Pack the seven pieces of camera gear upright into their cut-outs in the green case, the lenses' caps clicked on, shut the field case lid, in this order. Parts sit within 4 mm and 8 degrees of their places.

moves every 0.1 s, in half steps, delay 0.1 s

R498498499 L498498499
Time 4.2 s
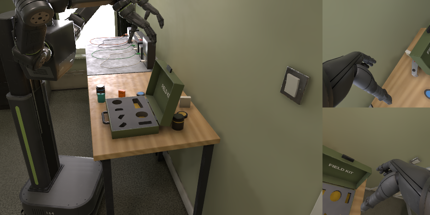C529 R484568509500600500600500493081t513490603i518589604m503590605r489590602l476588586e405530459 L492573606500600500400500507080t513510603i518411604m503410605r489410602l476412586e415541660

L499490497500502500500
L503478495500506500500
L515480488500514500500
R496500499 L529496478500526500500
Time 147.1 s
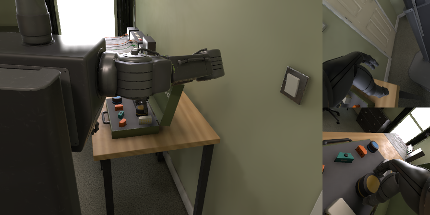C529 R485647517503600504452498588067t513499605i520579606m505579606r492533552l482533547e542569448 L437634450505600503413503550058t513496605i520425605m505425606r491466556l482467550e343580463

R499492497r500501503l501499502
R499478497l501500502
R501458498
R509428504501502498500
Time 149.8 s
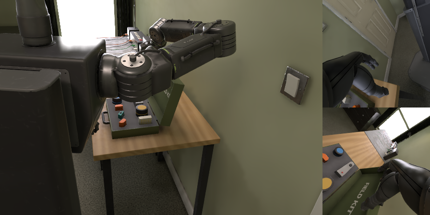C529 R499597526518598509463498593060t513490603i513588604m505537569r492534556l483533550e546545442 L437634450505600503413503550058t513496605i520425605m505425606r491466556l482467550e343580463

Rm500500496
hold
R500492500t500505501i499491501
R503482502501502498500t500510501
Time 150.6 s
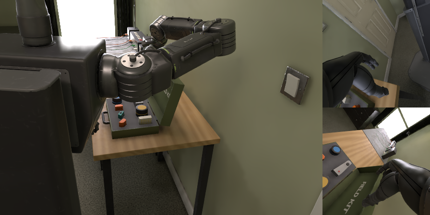C529 R501594528521597509465499594048t513497605i513578606m505536562r492534555l483533550e546544443 L437634450505600503413503550058t513496605i520425605m505425606r491466556l482467550e343580463

R556514539505514482500t500502500
R543524526503510488500
R526524512
hold
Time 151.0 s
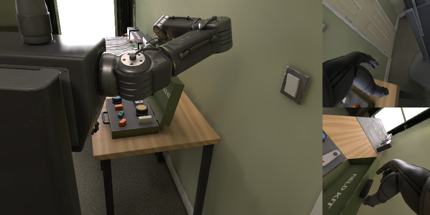C529 R511596535531594509472500596045t513500605i512579606m505536562r491534556l482533550e544543445 L437634450505600503413503550058t513496605i520425605m505425606r491466556l482467550e343580463

hold
hold
hold
R503512499501500498500
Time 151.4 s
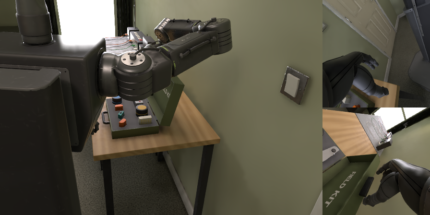C529 R513598536533594509473500596045t513500605i512579606m505536562r491534556l482533550e544544445 L437634450505600503413503550058t513496605i520425605m505425606r491466556l482467550e343580463

R506524502t500501500i500499500
R511536502
R511536502t500510501i500491501m500500498r500500499l500500499
R509524501t500502500i500497500m500501500r501500500l500499500
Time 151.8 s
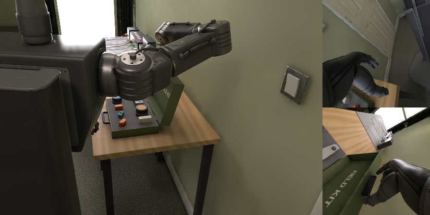C529 R514602536533594510473500596043t513501605i512578606m505536562r491534556l482533550e544546446 L437634450505600503413503550058t513496605i520425605m505425606r491466556l482467550e343580463

Rt500506500i501494500m500500499r500500499l500500499
Rt500514500i501485500m500500498r500500498l500500498
R499500497t501522498i502478498l501500498
Rm500500497r500500498l501500498
Rt502522497i502476497m500500497r500500498l501501498
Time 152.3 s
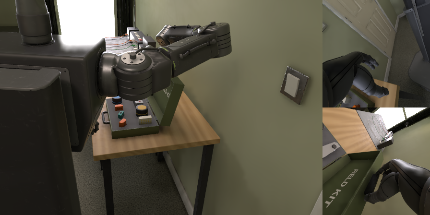C529 R515604537533594510473499596036t513507605i513574606m505537560r492534553l482533548e544547446 L437634450505600503413503550058t513496605i520425605m505425606r491466556l482467550e343580463

Rt501522497r500500498
Rm500500497r500500498l500500498
Rr500500498l500500498
hold
Rm500500498r500500498l500501498
hold
R492496494
R481492492t502522497m500501499r500501499l500501499
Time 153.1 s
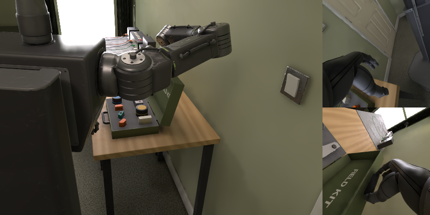C529 R515604537533594510473499596036t513507605i513573606m505537554r492534549l482534544e544547446 L437634450505600503413503550058t513496605i520425605m505425606r491466556l482467550e343580463

R459488485e485484512
R435482479e479480517
R413480472
R395482467r500501499
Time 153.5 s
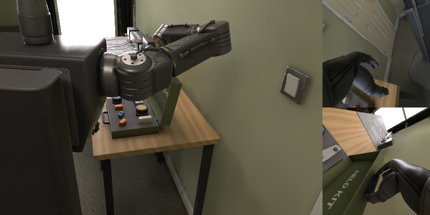C529 R510603535533594510473499596036t512507605i513574606m505538553r492535548l482535543e543546447 L438634450505600503413503550058t513496605i520425605m505425606r491466556l482467550e343580463

R386492466
R382500465
R380512464e444496545
R383522463e439498546
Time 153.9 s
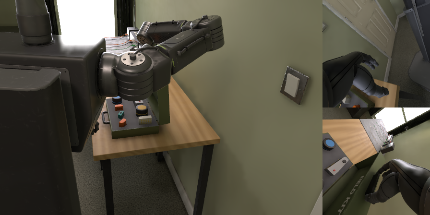C529 R493601531533594510473499596036t512507605i512573606m505538553r492535547l482535543e537544451 L437634450505600503413503550058t513496605i520425605m505425606r491466556l482467550e343580463

R384534465
R389544465
R394554468
R398564469
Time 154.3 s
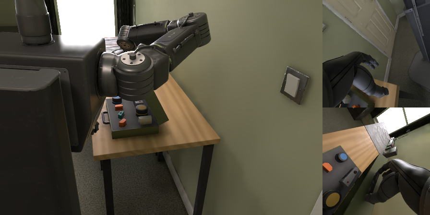C529 R474605525534594510473499596037t513506605i513573606m505538553r492535547l482535543e528544459 L437634450505600503413503550058t513496605i520425605m505425606r491466556l482467550e343580463

R404572471e422538542
R412580473t503524497i501478497r499501500e423544538
R420586476e427546531
R429592477
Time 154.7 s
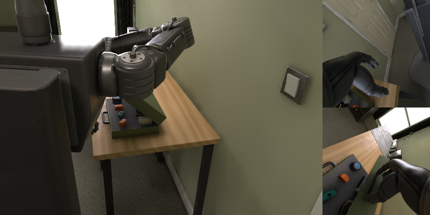C529 R458616521534594510473500596037t513506605i513572606m505538553r492536547l482535543e516549466 L437634450505600503413503550058t513496605i520425605m505425606r491466556l482467550e343580463

R437596480
R449596483
R461586486
R472572489e458548506
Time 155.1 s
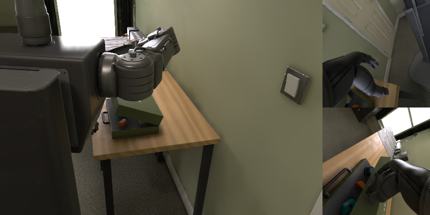C529 R447632518534594509473500596037t514505605i512572605m505538553r491536547l482535543e505559470 L437634450505600503413503550058t513496605i520425605m505425606r491466556l482467550e343580463

R481558492
R487550494
R491542496
R492538494t501525497i502480498
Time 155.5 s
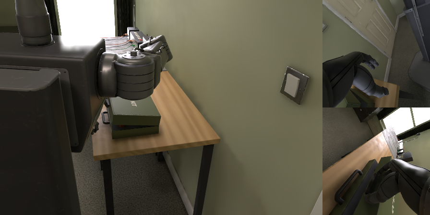C529 R443644517534594510473500596037t514505605i512572605m505538553r491536547l482535543e499568470 L437634450505600503413503550058t513496605i520425605m505425606r491466556l482467550e343580463

R493528496
R497516498
hold
hold
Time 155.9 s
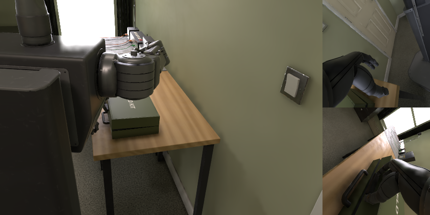C529 R442648517534594510473499596037t513505605i512572605m505538553r491536547l482535543e497570470 L437634450505600503413503550058t513496605i520425605m505425606r491466556l482467550e343580463

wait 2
Rt501512500i501489500
Rt500501500i500500501
Rt500499500i500501500
Rt500499500i500501500
R501492498i500501499
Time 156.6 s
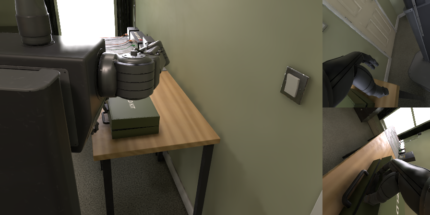C529 R442649517533594510473499596040t512503605i512573606m505538553r491536547l482535543e497570470 L437634450505600503413503550058t513496605i520425605m505425606r491466556l482467550e343580463

R501478498i500501500
R501472498t500499500i500497500m500499509r501498508l501498507
R501476498i501491500
Ri501489500
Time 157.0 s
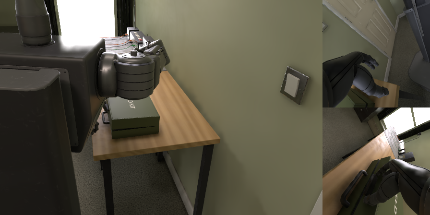C529 R441646517533594510473499596041t513502605i512574606m505537555r491535549l482534544e498569470 L437634450505600503413503550058t513496605i520425605m505425606r491466556l482467550e343580463

Rt500501500i500499500
Rt501513500i501493499m500500499r499500500
Rt500501500i500497500m500500501r500500501
Rt500503500i500496500
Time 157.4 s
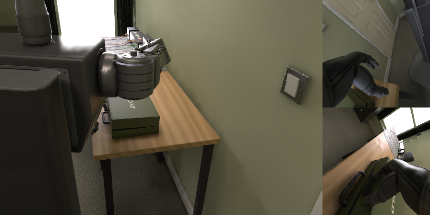C529 R442645517533594510473500596034t513505605i513565605m505537562r492534555l483533550e498568470 L437634450505600503413503550058t513496605i520425605m505425606r491466556l482467550e343580463

Rt499506499m500500501
Rt500510500
Rt500502500i500496500
Rt501510499i501487497m500500498r500500498l500500499
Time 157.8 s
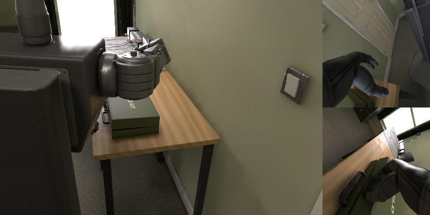C529 R442645517533594510473500596024t512512604i513562605m505537562r492534556l483533550e498568470 L437634450505600503413503550058t513496605i520425605m505425606r491466556l482467550e343580463

Rt500504500i499500500m500500501r499500500l500500501
R499504497t500508499i500497499m500500499r500500499l500499500
R499512497t499499500i499507501m500500501r500500501l500500501
R498518496t500499500
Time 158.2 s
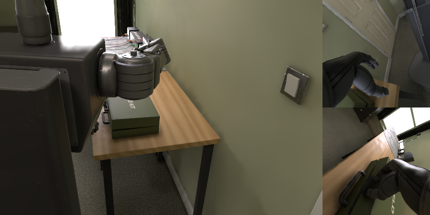C529 R441645517533594510473500596015t513519604i513557605m505537562r492534555l482533550e498568470 L437634450505600503413503550058t513496605i520425605m505425606r491466556l482467550e343580463

R499522497e488510500
R502524497t501497501
R504528498
R504530498t502496501i500503501
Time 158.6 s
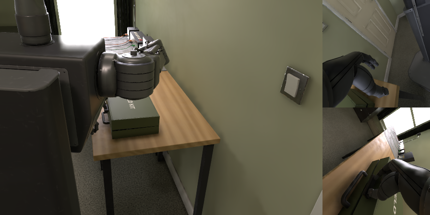C529 R441647516533594510473499596015t511520604i512559605m505537562r492534556l482533550e497569470 L437634450505600503413503550058t513496605i520425605m505425606r491466556l482467550e343580463

R504528501i501503501
R506526499t503495501i501504501
Ri501505501
Rt504494501
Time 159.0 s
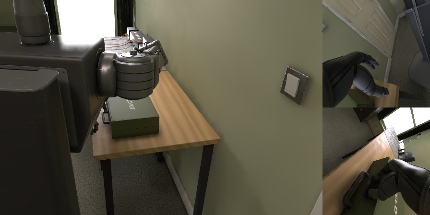C529 R441648516533594510474499596015t511520604i512559605m505537562r492534556l482533550e496570470 L437634449505600503413503550058t513496605i520425605m505425606r491466556l482467550e343580463

Ri501506501
Rt505494502
Rt505493502
Rt506493502i502507502
hold
R508522498t507492501i502507501
R507512497t507492501i502508501
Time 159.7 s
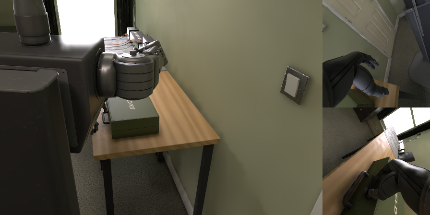C529 R440648517533594510474499596016t511519604i512559605m505537562r492534556l482533550e496571470 L437634449505600503413503550058t513496605i520425605m505425606r491466556l482467550e343580463

R504494498t507490501i502510501
R494468494t507483501i502516501
R486440493t507477499i502522499
R486412488t501485499i500512499e507448504
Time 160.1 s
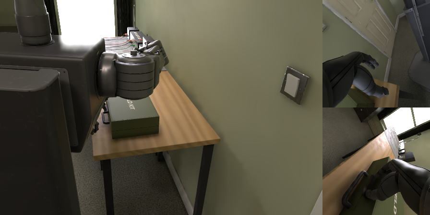C529 R441647517533594510473500596029t516511605i514569606m505537562r492534556l482533550e497570470 L437634450505600502413503550058t513496605i520425605m505425606r491466556l482467550e343580463

R499398487t496497499i498502499e514434504
R519396489t495504500i498496500e529426500
R536402493t496505500e535412494
R541418496i499498500e530410491
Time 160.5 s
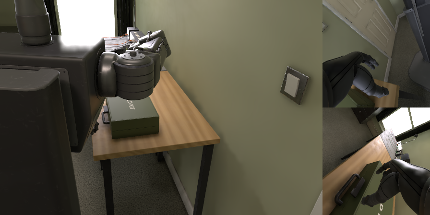C529 R440632515533594510473499596045t515500604i513578605m505537562r492534556l482533550e499560471 L437634450505600503413503550058t513496605i520425605m505425606r491466556l482467550e343580463

R538440496e519418489
R525464495i500499500e510450492
R512480496e503472495
hold
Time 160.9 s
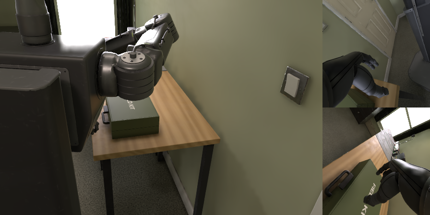C529 R446621515533594510473499596041t513503604i512576605m505537562r492534556l482533550e504547469 L437634450505600503413503550058t513496605i520425605m505425606r491466556l482467550e343580463

hold
hold
hold
hold
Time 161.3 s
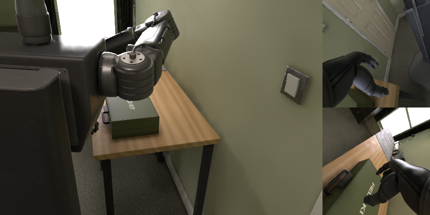C529 R446620515533594510473500596041t513503604i513576605m505537562r492534556l482533550e504545469 L437634450505600503413503550058t513496605i520425605m505425606r491466556l482467550e343580463

hold
hold
hold
hold
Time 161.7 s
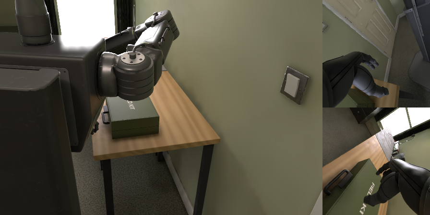C529 R446620515533594510473500596041t513503604i513576605m505537562r492534556l482533550e504545469 L437634450505600503413503550058t513496605i520425605m505425606r491466556l482467550e343580463

hold
hold
hold
hold
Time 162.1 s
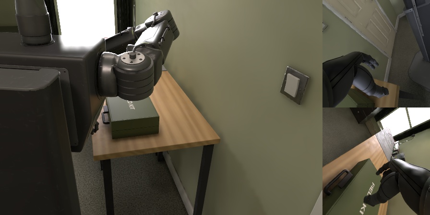C529 R446620515533594510473500596041t513503604i513576605m505537562r492534556l482533550e504545469 L437634450505600503413503550058t513496605i520425605m505425606r491466556l482467550e343580463

done
